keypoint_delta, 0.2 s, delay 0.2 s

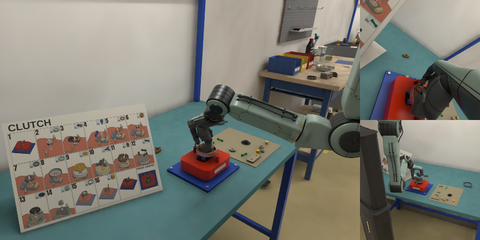R 92 485 886, 13 99 8, -37 -2 93, 17, tips 22 31 128, 23 82 130, 8 52 89, -13 48 79. Base. Camera 587, 1 39 92, 100 -3 0

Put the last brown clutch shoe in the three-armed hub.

R500481500502501496498501504t500496500i499504500m500500500r500501499 B500500500
